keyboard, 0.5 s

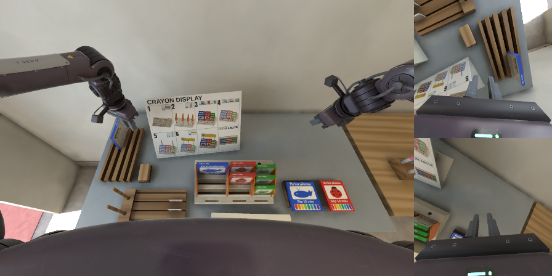R 398 482 385, 0 92 39, 82 -22 52, 18. L -312 555 412, 0 100 0, -90 0 43, 22. Base. Head 0 57. Camera 772, 0 84 54, 100 0 0

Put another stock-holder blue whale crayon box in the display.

R> a1 L> a106 f15 w49 q21
